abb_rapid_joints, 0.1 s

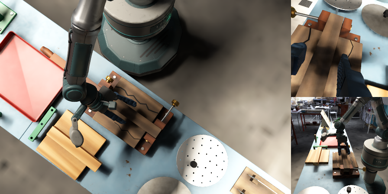R joints 71 26 114 61 51 54, 361 -431 114, 68 11 -72, 17 -99 1, 60. Torso joints 79. Base. Camera 437 -390 1314, -6 6 -100, 71 71 0
MoveAbsJ [70.7,25.7,113.9,61.3,51.2,54.3], vmax, fine, tool0;
g_MoveTo 59.9;
Set_torso [79.2];
Set_base [0.0,0.0,0.0];

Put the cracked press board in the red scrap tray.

MoveAbsJ [69.5,27.3,115.7,65.0,49.0,50.2], vmax, fine, tool0;
g_MoveTo 51.9;
